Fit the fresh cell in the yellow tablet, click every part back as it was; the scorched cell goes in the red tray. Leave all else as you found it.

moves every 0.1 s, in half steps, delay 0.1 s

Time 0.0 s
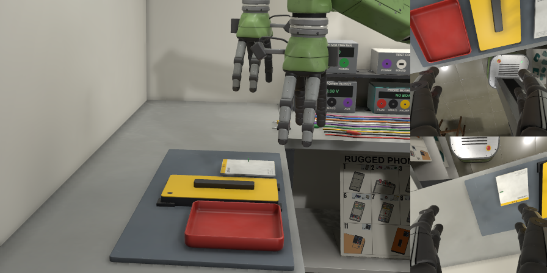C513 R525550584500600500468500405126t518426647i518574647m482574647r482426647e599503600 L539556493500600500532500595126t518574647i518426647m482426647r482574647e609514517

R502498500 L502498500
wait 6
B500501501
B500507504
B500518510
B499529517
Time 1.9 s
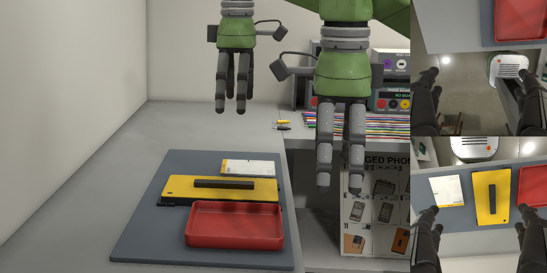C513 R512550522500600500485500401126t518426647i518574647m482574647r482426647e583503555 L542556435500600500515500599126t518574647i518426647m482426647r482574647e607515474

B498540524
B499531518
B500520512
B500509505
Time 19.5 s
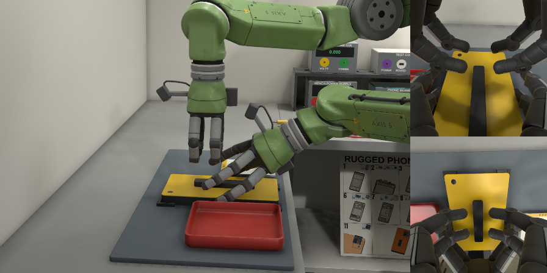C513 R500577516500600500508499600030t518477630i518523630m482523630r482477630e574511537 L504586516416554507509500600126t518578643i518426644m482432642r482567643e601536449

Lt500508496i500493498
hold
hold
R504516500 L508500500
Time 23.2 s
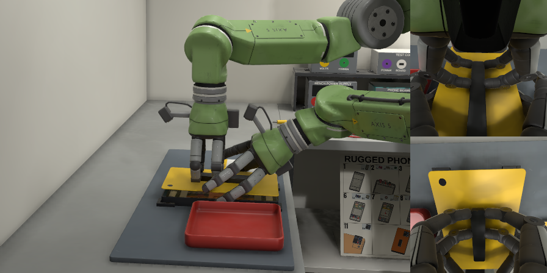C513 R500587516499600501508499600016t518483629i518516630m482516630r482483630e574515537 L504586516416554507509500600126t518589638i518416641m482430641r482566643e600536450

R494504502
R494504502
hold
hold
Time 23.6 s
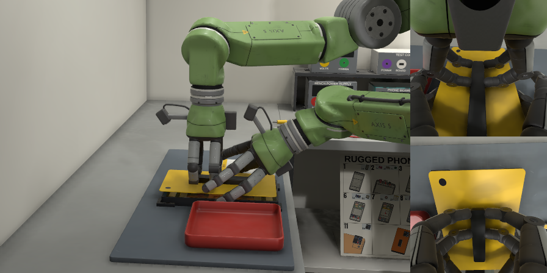C513 R499588516500600501508499600016t518483629i518516630m482516630r482483630e573515536 L504586516416554507509500600126t518589638i518416641m482430641r482566643e600536450

hold
R494500502t500518487i500471478m500471477r500530476 L504508500i500497499m500522504r500480503
R486502502500502498500t500516490i500474482m500474481r500527480 L504502502i500501500m500500501r500500501
R468500503t500514491i500476484m500476483r500525482 L502498504i500500501m500499500r500501500
R448498505t500513492i500478486m500477485r500524484 L502494504i500500501r500502500
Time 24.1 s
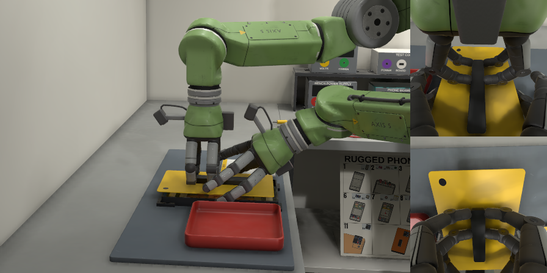C513 R498588516501600501509499600016t518483629i518516630m482516630r482483630e571514536 L504586516416554507509500600126t518589638i518415641m482429642r482566643e600536450

R422496508t500512492i500479486m500479485r500522485 L502492504i500499500m500499500r500502500
R402496510t500511493i500480488m500480487r500521486 Lr500503500
R397494528i500481488 Lm500498500r500503499
R409492552t500511494r500520487e406454514 Le498498502
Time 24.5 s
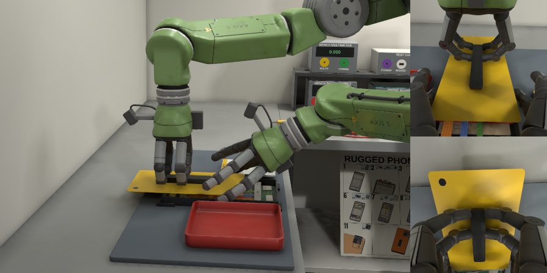C513 R482588518502600501509499600017t518483629i518516630m482516630r482483630e555508534 L504586517416554507508500600126t518589638i518415641m482425641r482569643e600536450

R446492587i500482489m500481488
R487492616 Lt500495503i500504502m500501502r500501501
R521494630t500510494 Lt500491506i500507504m500499504r500504503
R535494631 Lt500489506i500508504m500500504r500505503
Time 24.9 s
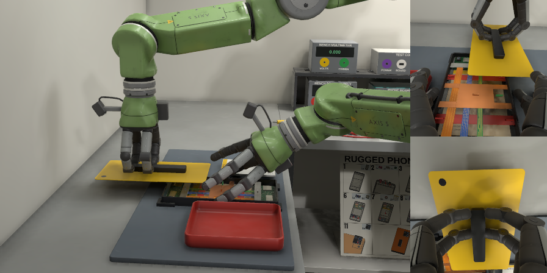C513 R469587534502600501509499600017t518483630i518516630m482516630r482483630e543502540 L504586517416554507508500600126t518588639i518415641m482424641r482571642e600536450

R541498627 Lt500491505i500507503m500502504r500502503
R543500623 Lt500494503i500505502r500499502
R545502623 Lm500503502
R549502623 Lm500504502
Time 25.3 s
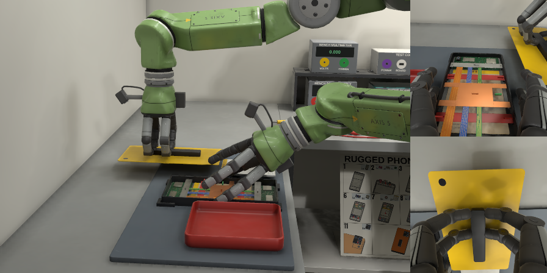C513 R477586561501600500509500600017t518483629i518516630m482516630r482483630e551507553 L504585517416554507508500600126t518576645i518424646m482423645r482576645e600536450

R549500623
R549498623 Lm500504502
R549500621
R549502621
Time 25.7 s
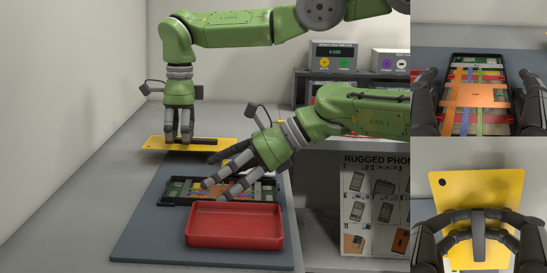C513 R486586587501600500509500600017t518483629i518516630m482516630r482483630e558509563 L504585517416554507508500600126t518575646i518425646m482423646r482575646e600536450

R547500619 Lm500505502
R546500615
R538512595 Lm500506502
R530522573
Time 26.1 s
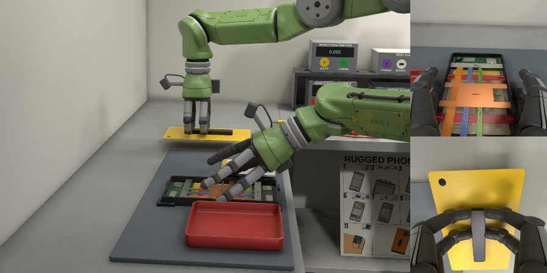C513 R496587612501600500509500600017t518483629i518516630m482516630r482483630e561508575 L504585517416554507508500600126t518575646i518425646m482424646r482575646e600536450

R517530540
R508530514 Lm500506502
R502522500
R502512498
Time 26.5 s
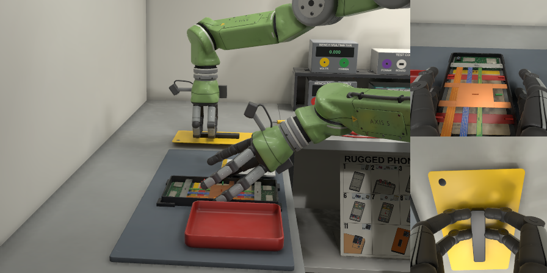C513 R500593623501600500509500600017t518483629i518516630m482516630r482483630e560508581 L504586517416554507508501600126t518575646i518425646m482424646r482575646e600536450

Lm500506502
hold
Lm500506503
hold
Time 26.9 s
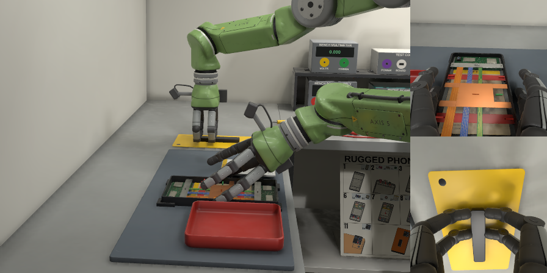C513 R500595623501600501509499600017t518483629i518516630m482516630r482483630e560508581 L504586517416554507508501600126t518575646i518425646m482424646r482575646e600536450

Lm500507503
hold
hold
R500498496
hold
Lm500508503
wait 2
Rt500506497i500489494m500488493r500513493 L502498498502500508500
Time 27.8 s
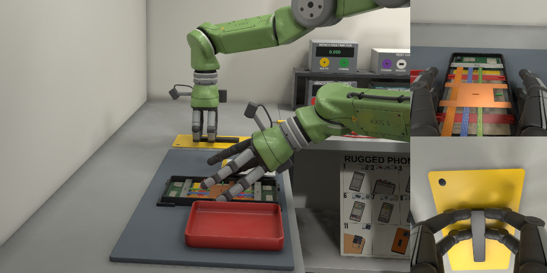C513 R499595623501600501509499600017t518483629i518516630m482516630r482483630e559508581 L504586517416554506508501600126t518575646i518425646m482425646r482575646e600536450

R502496498t500501499i500498499m500498499r500503499 L502500496504500518500
Rt500499500i500501500m500501500r500499500 L504500496503500524500
R502494498t500498500i500501500m500501500 L504500498503500526500
R502488498t500498500i500501500m500501500r500498500 L504502498504500522500m500506502
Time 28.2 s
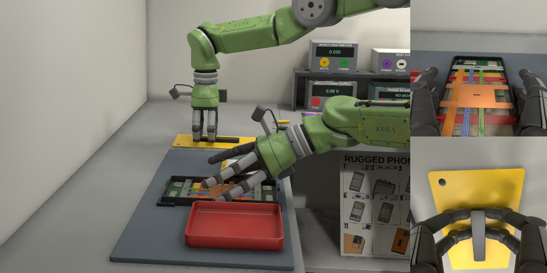C513 R500595623501600501509499600020t518482630i518517630m482517631r482482631e560508581 L505585516410544507508500600126t518575646i518425646m482427647r482575646e601537449

R502478498t500498500i500502500m500502500r500498500 L502502498502500518500
R502470500t500493500i500508500m500508500r500493500 Lm500505501
R502468498i500508500 Lm500504501
R502478498t500496501 Lm500503501
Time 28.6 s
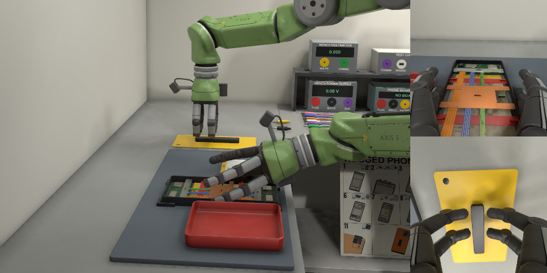C513 R500590623501600501509499600030t518476630i518522630m482522631r482477631e560508580 L505585516406535507508501600126t518575646i518425646m482428647r482575646e601538449

Lm500502501
hold
Lm500502501
R500496496t500505500i500497500m500497500r500503500 Lt500496501i500504501m500502501r500496501
R498486480500504500500t500507500i500492500m500491500r500509500 L502498498t500491500i500510500m500501500r500490500
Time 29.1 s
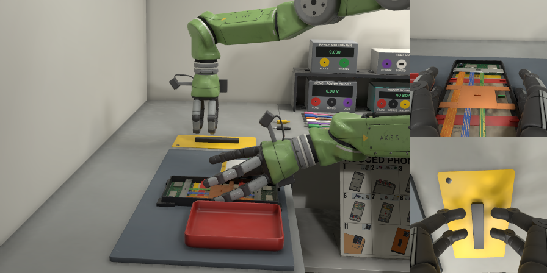C513 R500589623501600501509499600036t518474631i518526631m482526631r482474631e561507580 L505585516406535507508501600126t518575646i518425646m482427647r482575646e601538449

R497478462500510502500i500490500m500495500r500508500 Lt500488500i500513500m500501500r500487500
R493478438498526502500i500495500m500495500 Lt500490500i500511500r500501500
R492484420498542502500t500501500i500496500m500495500r500504500 L502500498t500492500i500504500
R490488412498552504500t500501500 Lt500494500i500505500
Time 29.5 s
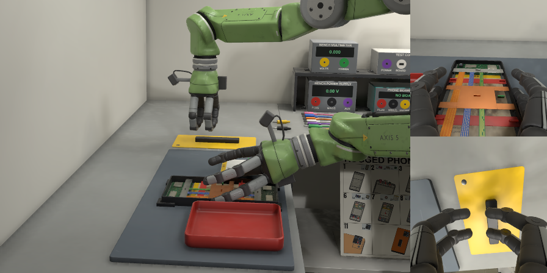C513 R498585614500600500522500598021t518481631i518517631m482519631r482482631e563508575 L505585516406535507508501600106t518561647i518439647m482426646r482570646e601538449

R490492408496556504500t500503500i500498500 Lt500502501i500509501m500511503r500487502
R488492408496556504500t500500499m500499499r500502499e517514458 Lt500486503i500533500m500537506r500460503
R488492408496556504500t500504498i500492497m500492496r500508496 Lt500465500i500557489m500566499r500433494
R488492408496556504500t500502500i500499500m500500499r500501500 Lt500452492i500566474m500585486r500417480
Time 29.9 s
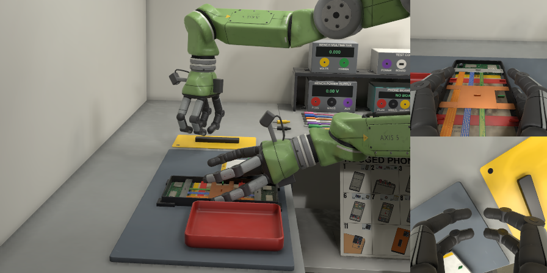C513 R496583594497600499558503581017t518483630i518515630m482515630r482485631e568513566 L505585516406534507508501600073t518550649i518461648m482430647r482566647e601538449

R490494406496556504500t500503499i500496498m500496498r500504498 Lt500466492i500544480
R488492408496556504500t500500501i500503501m500504502r500496501 Lt500538500i500448509m500510500r500490499
R488492408496556504500t500500501i500503501m500503502r500497501 Lt500541503m500516499r500488499
R488492408496556504500 Lm500519498r500486499
